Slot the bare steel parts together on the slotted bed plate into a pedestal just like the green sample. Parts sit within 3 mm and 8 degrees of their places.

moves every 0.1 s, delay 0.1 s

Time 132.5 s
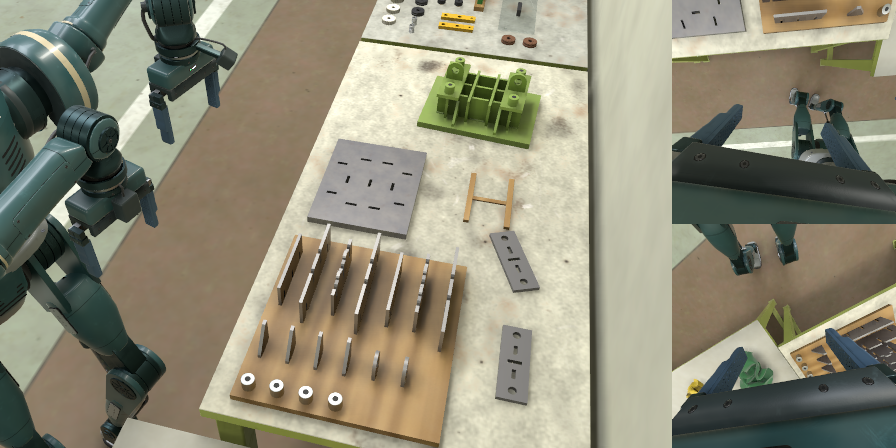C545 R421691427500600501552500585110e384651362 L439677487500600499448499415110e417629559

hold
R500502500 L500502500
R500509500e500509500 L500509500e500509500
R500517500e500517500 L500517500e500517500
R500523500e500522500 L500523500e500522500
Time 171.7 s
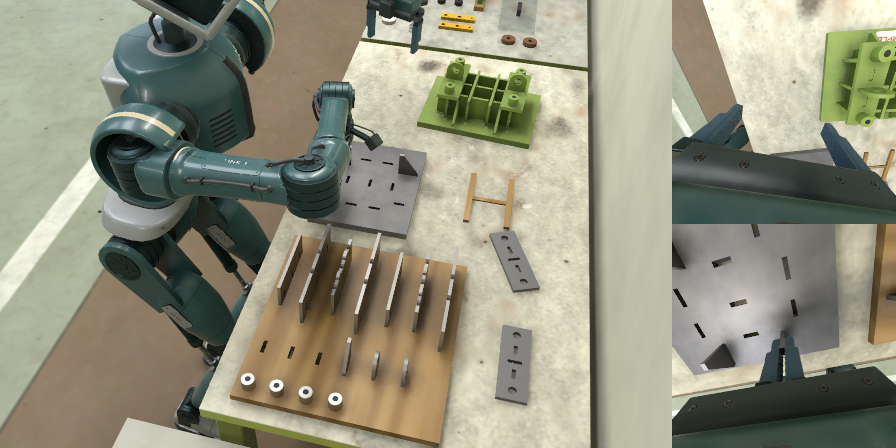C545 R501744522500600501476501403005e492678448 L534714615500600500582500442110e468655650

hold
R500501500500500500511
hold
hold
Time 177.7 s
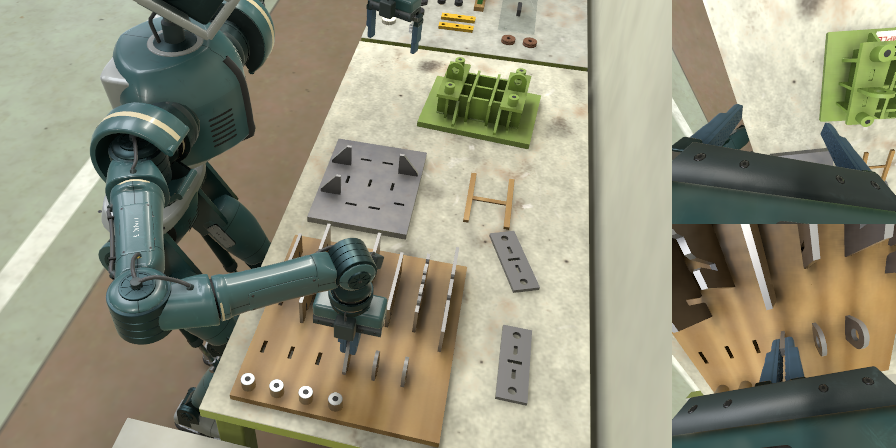C545 R507742417500600501597500476005e435687396 L534714615500600500582500442110e468654650

R502459506500497500500
R505458517500492500500
R507464527500487501500
R510477534500484501500
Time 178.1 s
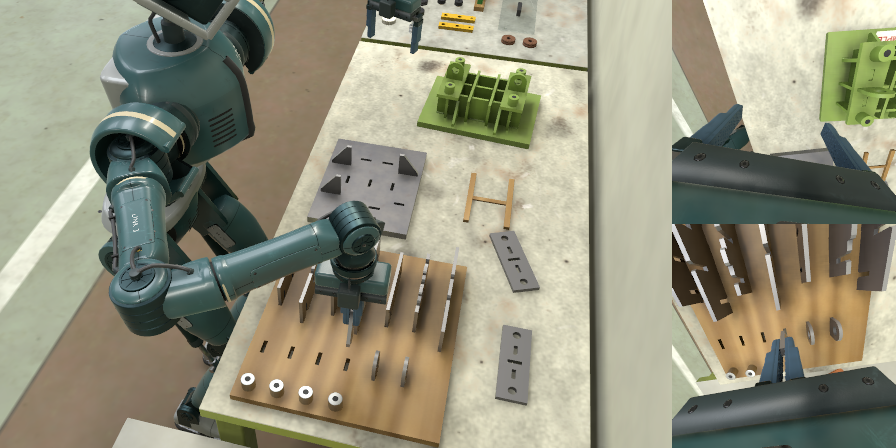C545 R509726422500600501599500484005e437683396 L534714615500600500582500442110e468654650

R511489538500482500500
R510497539500482500500e523494509
R510500539500482500500
R511500539501482500500
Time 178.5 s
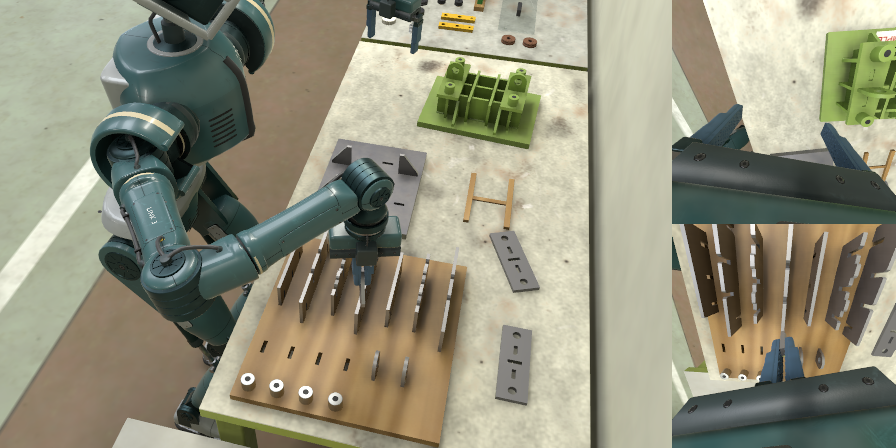C545 R513721438499600501599501510005e448680400 L534714615500600500582500442110e468654650

R511500539501482499500
R511500538500482499500
R511500538500482500500
R511500538500482500500
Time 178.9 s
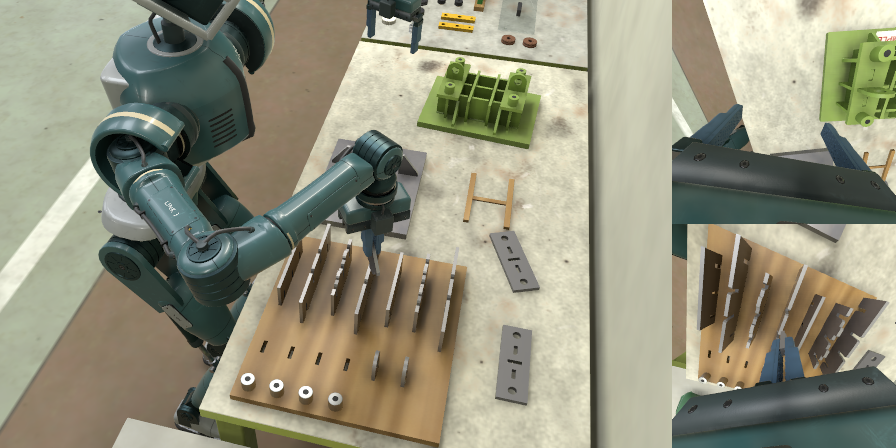C545 R518721455500600501593500537005e459679406 L534714615500600500582500442110e468654650

R510501539500482500500
R510500539501483499500e524496521
R511500538501483499500e524496523
R511500538500482500500e524497525
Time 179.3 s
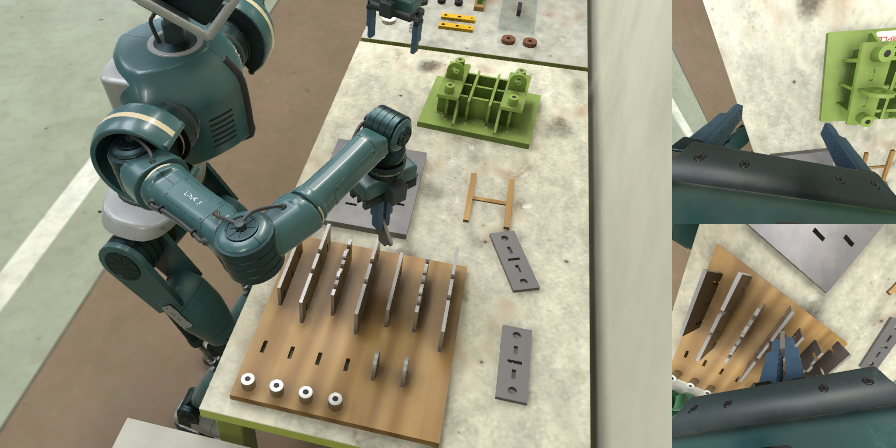C545 R522721472500600501580500560005e471678415 L534714615500600500582500442110e468655650

R511500538500482500500
R510500538500482499500
R510500538500482499500
R511500539500482500500
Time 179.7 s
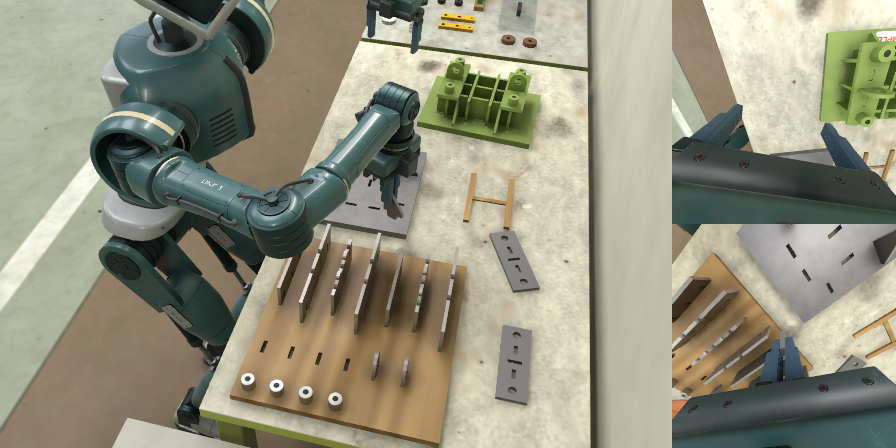C545 R527722489500600501560500580005e481677427 L534714615500600500582500442110e468654650

R511501539501482500500
R510505539501482500500
R510511537500483499500
R508523530500486499500
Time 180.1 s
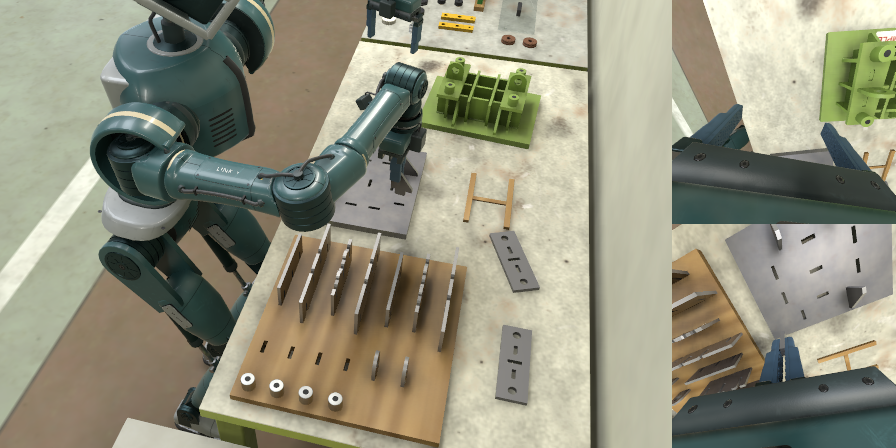C545 R531723506499600501536499593005e489678441 L534714615500600500582500442110e468654650

R506532521500490499500
R503530512500494500500
R501522505
R500513501
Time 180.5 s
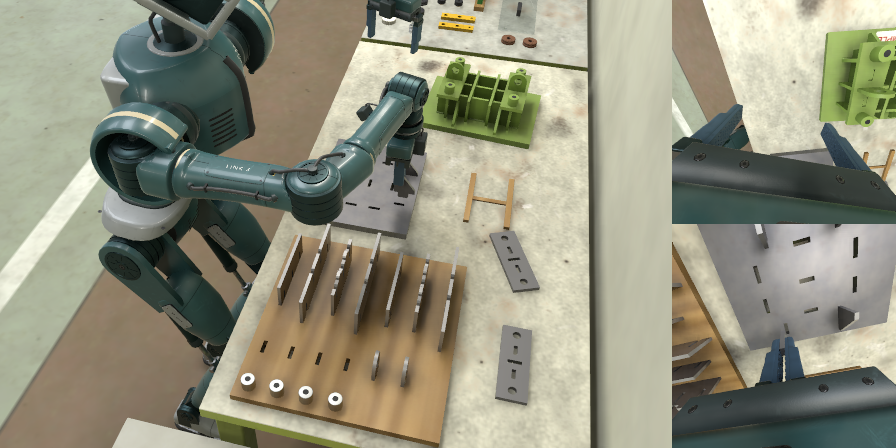C545 R533734514499600501524499597005e493683450 L535714615500600500582500442110e468654650

R500506500
hold
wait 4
R499501500
R498502501
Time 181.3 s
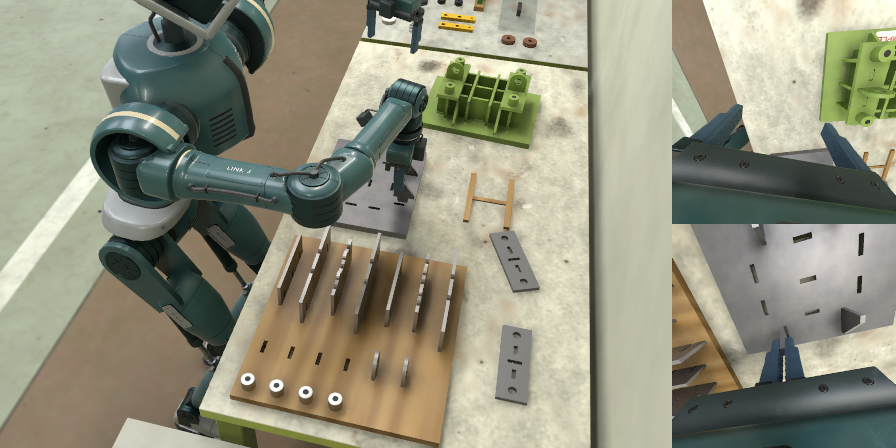C545 R533738514499600501524499597005e493685450 L534714615500600500582500442110e468654650

R497503502500500499500
R497504503
R498504503
R500505502
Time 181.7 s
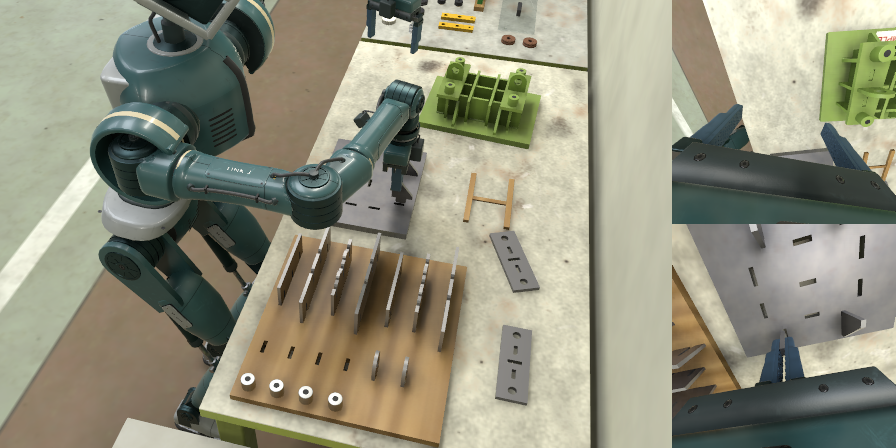C545 R532739514500600501524499597005e493686449 L534714615500600500582500442110e468654650

R500505501
R500504500
R499502499
R499501498
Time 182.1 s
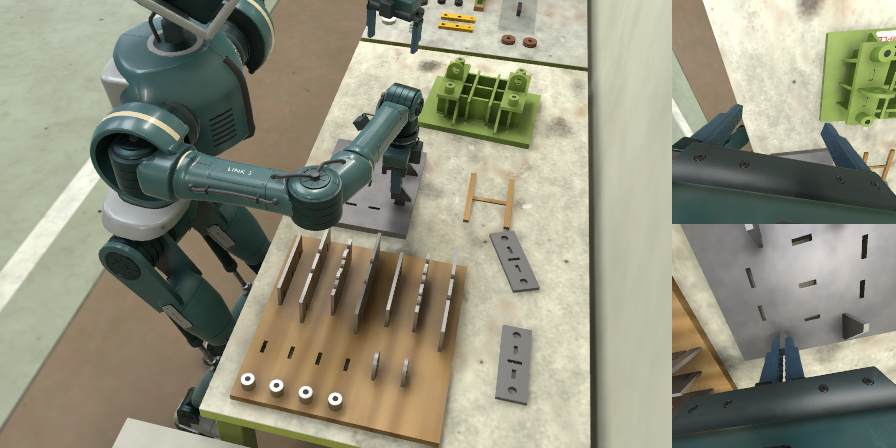C545 R532741515500600501524499597005e493687450 L534714615500600500582500442110e468654650

R499501497
R500501497
R500502499
R501504500
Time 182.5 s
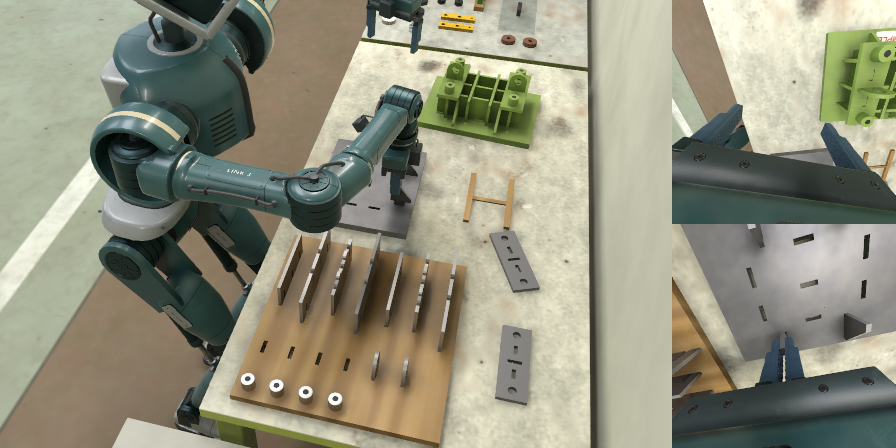C545 R532741515500600502524498597005e493687449 L534714615500600500582500442110e468654650

R501506501
R501507500
R501506499
R501504499
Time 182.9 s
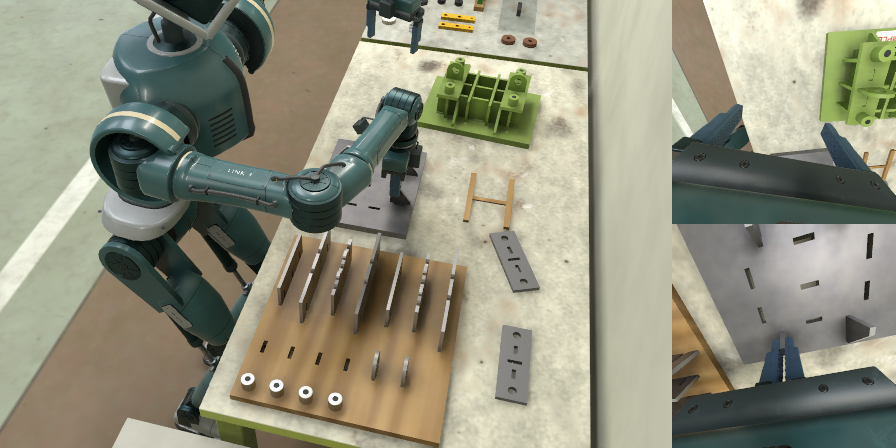C545 R532743515500600501524499597005e493688450 L534714615500600500582500442110e468654650

hold
hold
R500500500500500500500
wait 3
R500500500500500500511
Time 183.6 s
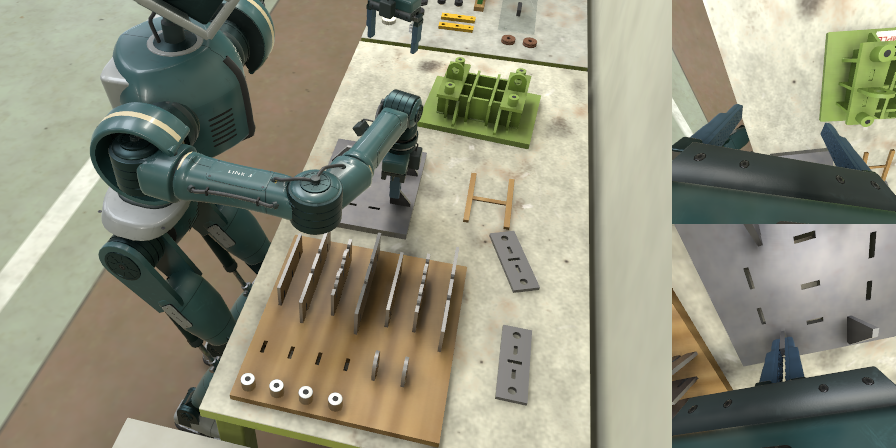C545 R532744515500600501524499597005e493689449 L534714615500600500582500442110e468654650

hold
hold
hold
R500499500500500500506
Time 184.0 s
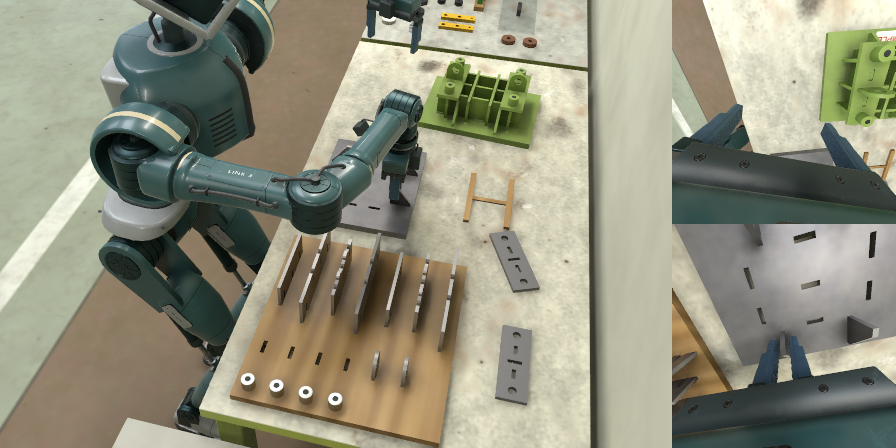C545 R532744515500600501524499597016e493689449 L534714615500600500582500442110e468654650

R501487500
R500472498500501499504
R496464492500506500500
R492465484500512500500
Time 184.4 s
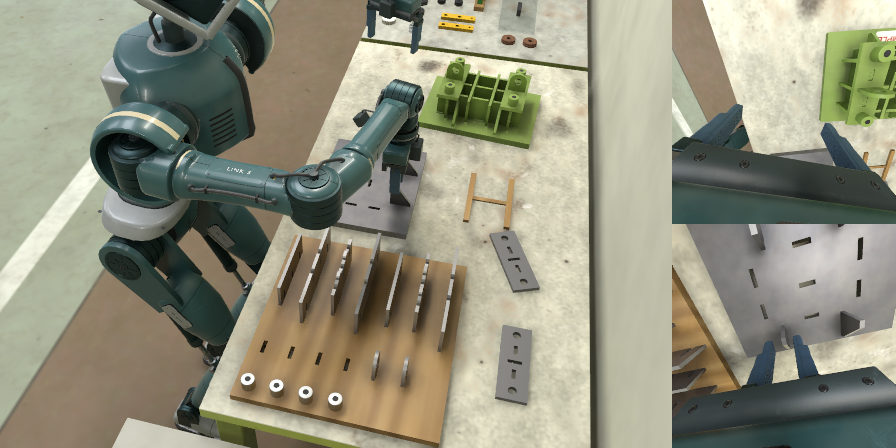C545 R532736514500600501526499597026e493686449 L534714615500600500582500442110e468654650

R490473479500516500500
R489482477500518500500
R488489477500519501500
R488493476500519501500
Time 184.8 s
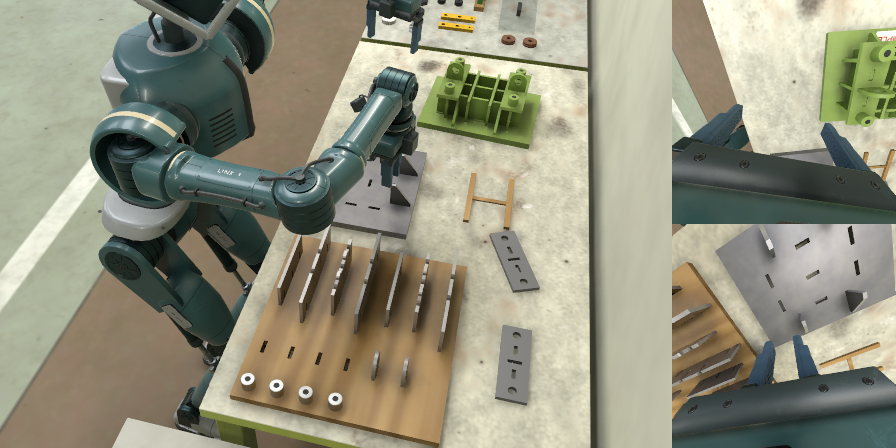C545 R527726505501600501548498588026e490680441 L534714615500600500582500442110e468654650

R489496476500519501500
R489497477500519500500
R489498477500518500500
R488499477500518500500
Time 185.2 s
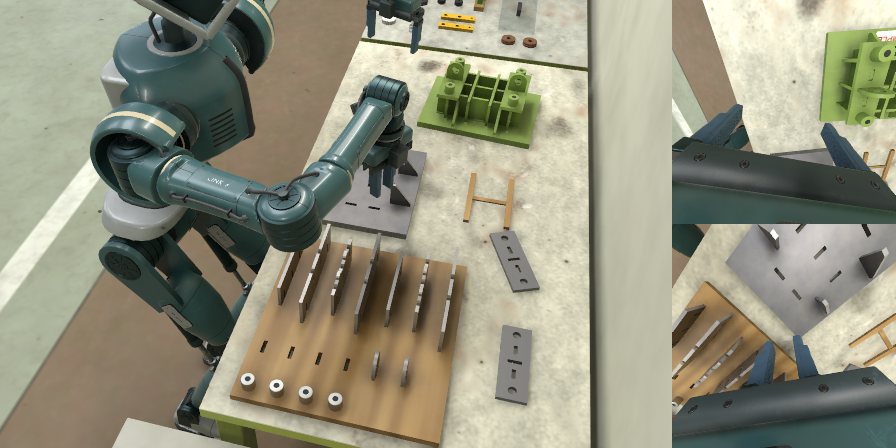C545 R522724495501600501571499570026e484679431 L534714615500600500582500442110e468654650

R488500477500519501500
R489500477500519501500
R489500476500519501500
R488500476500518500500
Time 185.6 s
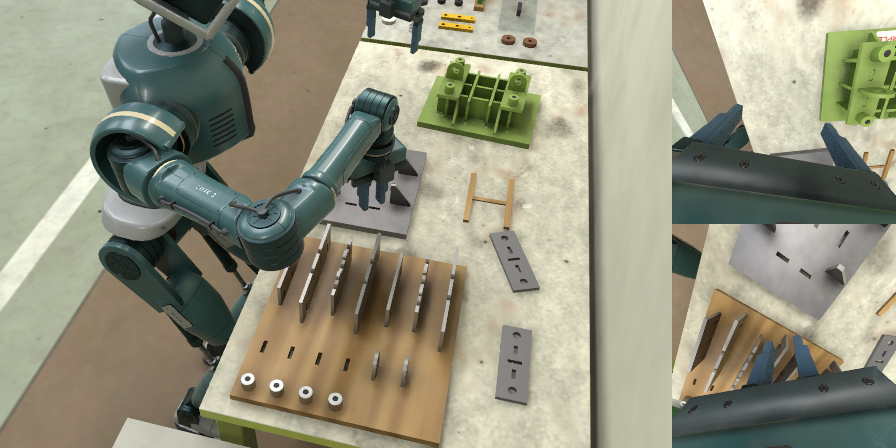C545 R517724485500600501588499547026e478679422 L534714615500600500582500442110e468654650

R488501477500518500500
R489501477500519500500
R489502477500519501500
R489502476500518501500
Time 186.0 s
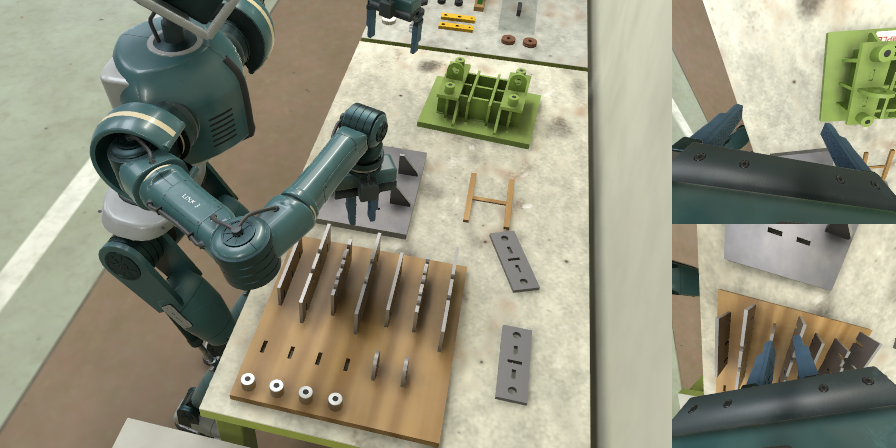C545 R512724474501600502598499521026e470680414 L534714615500600500582500442110e468654650

R489503476500518500500
R488504477500518500500
R489505478500518501500e479498487
R490506480500516501500e481499489
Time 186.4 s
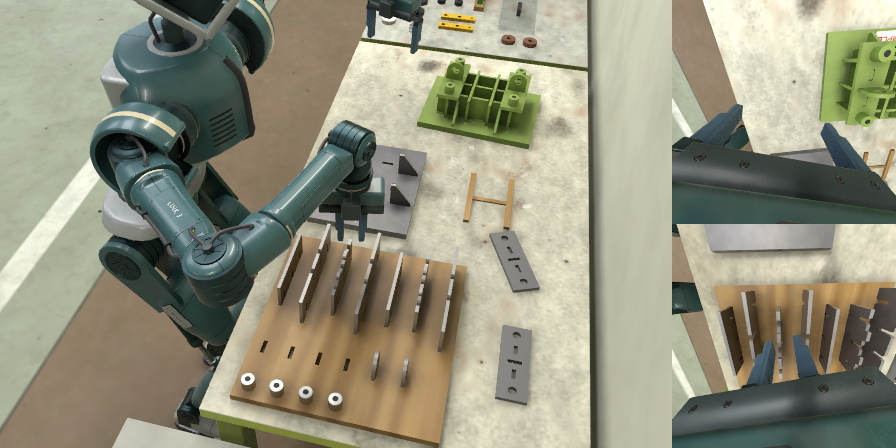C545 R507726464501600502600500494026e460681406 L534714615500600500582500442110e468654650

R493507485499513500500
R494509489499509500500
R497507494500504500500
R499504498
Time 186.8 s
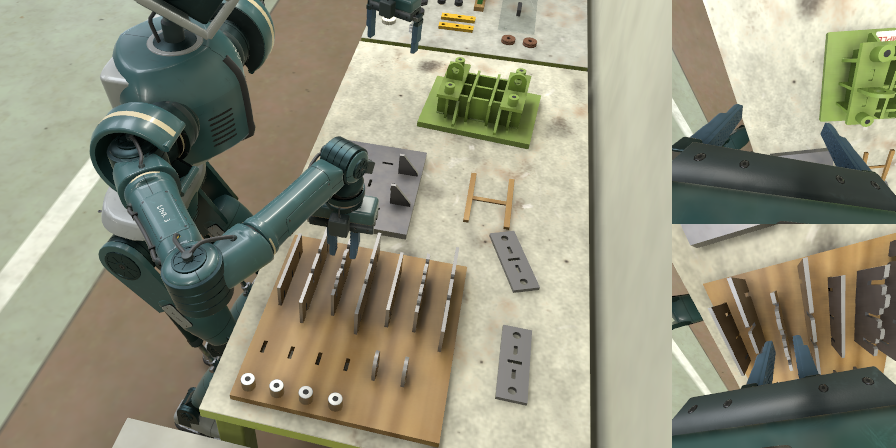C545 R505729458500600501597500476026e454681403 L534714615500600500582500442110e468654650

R500502500
hold
hold
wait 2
R500508501
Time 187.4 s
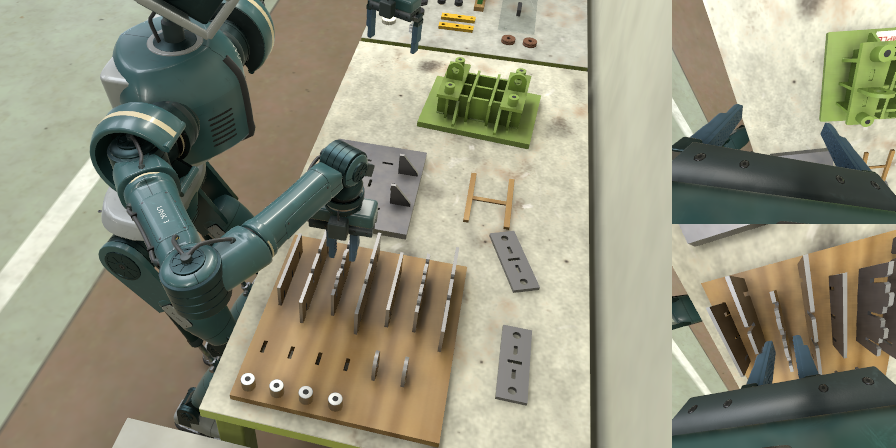C545 R504730458500600501597500476026e453682402 L534714615500600500582500442110e468654650

R500517501
R499523501500500501500
R499524500
R500520500
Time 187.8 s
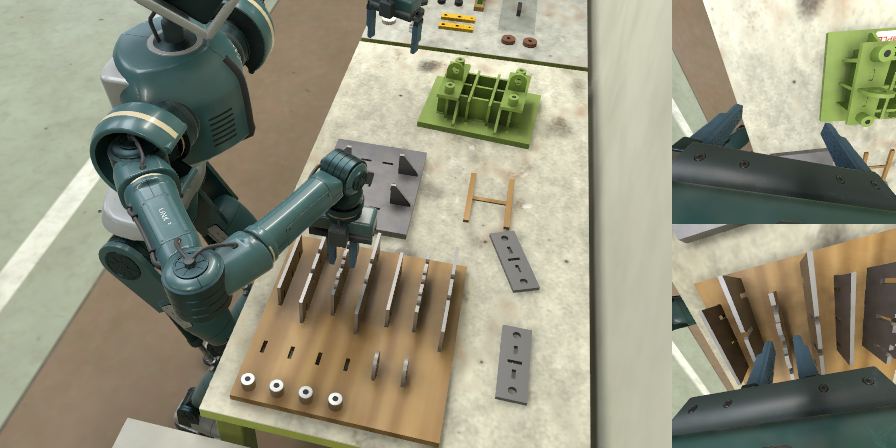C545 R504736458500600501597500476026e453684402 L534714615500600500582500442110e468654650

R500515500
R500507500
R500502500
hold
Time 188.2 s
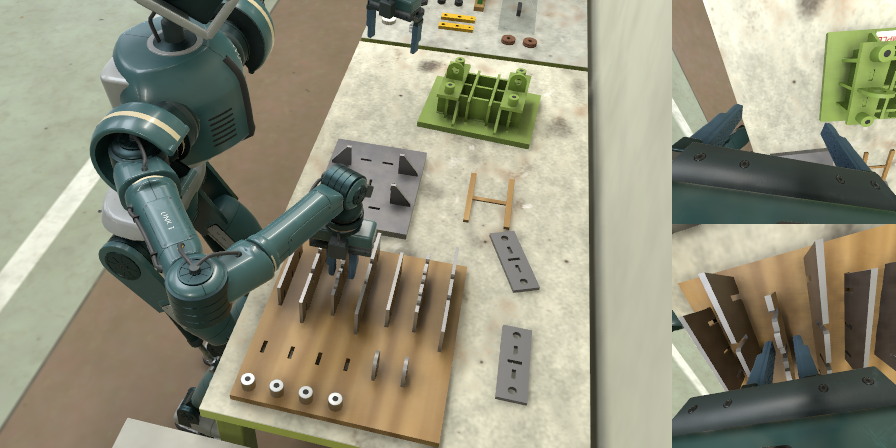C545 R504742458500600501597501476026e453687402 L534714615500600500582500442110e468654650

R500500500500500500474
hold
hold
hold
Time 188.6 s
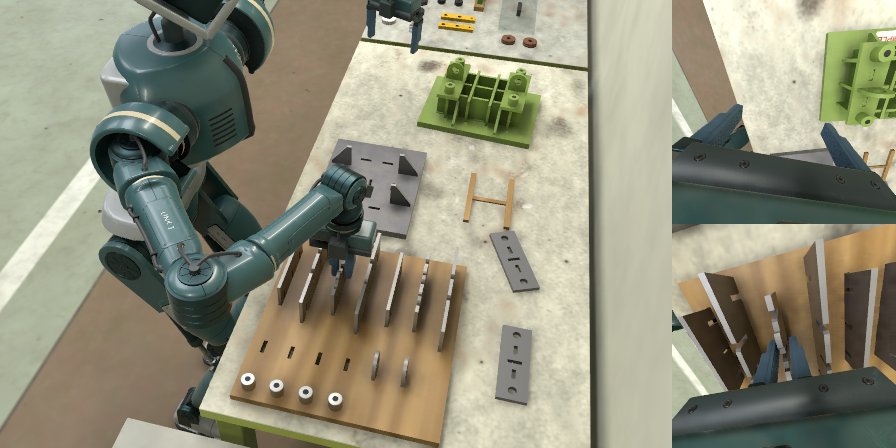C545 R504742458500600501597501476011e453687402 L534714615500600500582500442110e468654650

hold
hold
R500498500
R500491500
R501481500
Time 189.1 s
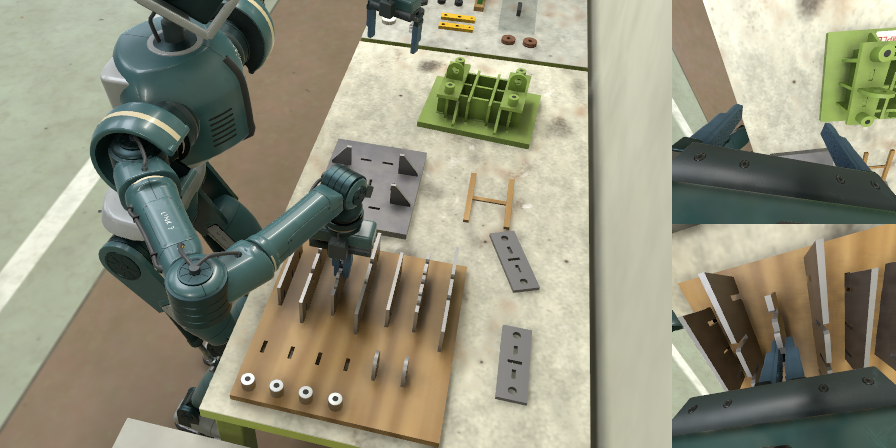C545 R504742458499600501597501476006e453687402 L535714615500600500582500442110e468654650

R501466501500501499500
R501454505500502500500
R503452514500507500500e513477509
R505458524500512500500e521477515
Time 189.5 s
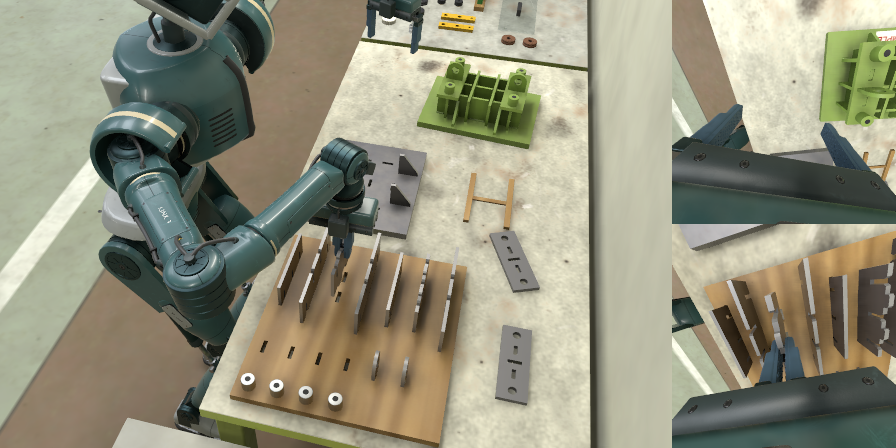C545 R505727460500600501596501474006e454682403 L534714615500600500582500442110e468654650

R507472532499515500500e526483518
R508486537500517500500e529488522
R508495538500518500500e527491522
R508498537500519500500e526491524
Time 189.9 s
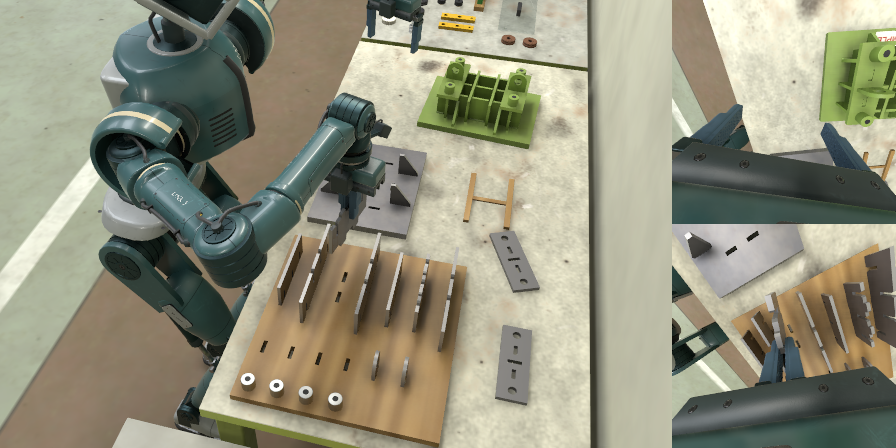C545 R508717474500600501588501452006e465675410 L535714615500600500582500442110e468654650

R508499537500519500500e525491526
R508499538500518500500e524493527
R508499538500518500500e522493528
R508499538500518499500e520493528
